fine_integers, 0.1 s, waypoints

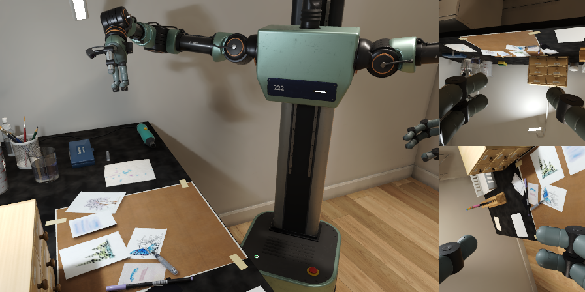R 561 -413 342, 70 43 -57, -54 -21 -82, 53, tips 0 -41 141, 12 28 131, -12 28 131. L 495 319 246, 31 -84 -45, 93 37 -4, 56, tips 0 43 146, 12 -31 147, -12 -31 147. Camera 1315 173 568, -85 -33 -41, -37 93 0
56114,-41327,34192,-18790,11902,-5212,5264,0,-4130,14100,1152,2844,13094,-1152,2844,13094,49464,31918,24621,11698,17814,-7720,5648,0,4251,14602,1151,-3107,14697,-1152,-3107,14697

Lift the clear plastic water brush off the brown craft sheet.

58041,-41883,33307,-17269,12168,-4689,4122,0,-3423,13200,1151,2095,13093,-1151,2095,13093,50231,31927,24400,10358,17425,-8268,4713,0,3606,14602,1152,-2739,14693,-1151,-2739,14693
